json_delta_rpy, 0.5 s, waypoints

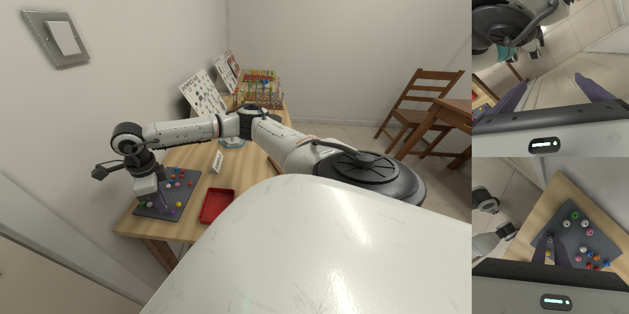R 468 -215 31, 0 0 -100, 79 -62 -1, 17. L 195 285 290, 0 0 -100, 0 100 0, 128. Base. Head -60 39. Camera 113 -74 486, 39 -67 -64, -87 -50 0

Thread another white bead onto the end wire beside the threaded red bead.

{"right": {"position": {"x": -15.9, "y": -17.1, "z": 58.1}, "rotation": {"roll": -0.2, "pitch": 0.2, "yaw": -2.0}, "grip": 0.11}, "left": {"position": {"x": -0.3, "y": 0.2, "z": -0.1}}, "base": {"forward": 0.0, "left": -0.1, "turn_left": 0.0}}
